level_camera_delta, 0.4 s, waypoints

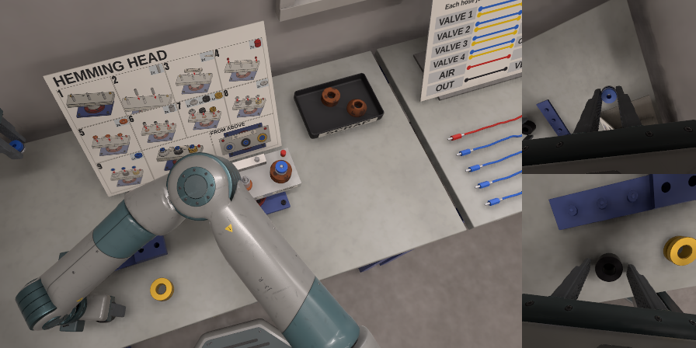R -357 936 44, 0 100 0, 100 0 -4, 72. L -546 778 383, 0 100 0, -8 0 100, 28. Base. Camera 959, 0 93 38, 100 0 0

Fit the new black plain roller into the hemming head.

R500496500500500500472 L500500500500500500494 B500500500
